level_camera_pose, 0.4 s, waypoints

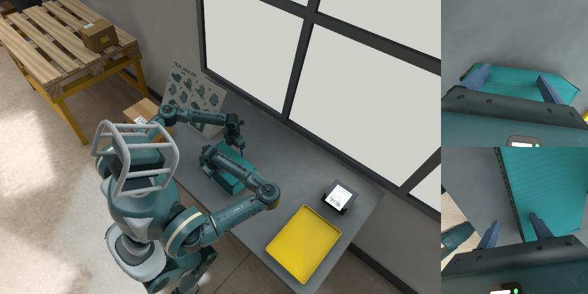R -21 1137 715, 13 98 12, 75 -18 63, 64. L 73 1166 885, 13 99 -7, 65 -14 -75, 100. Base. Camera 1234, 0 79 61, 100 1 0
R495784429513598512575482563064 L518792471513599493565486425100 B500500500

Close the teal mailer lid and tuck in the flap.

R495788429513599511575483563064 L518791471
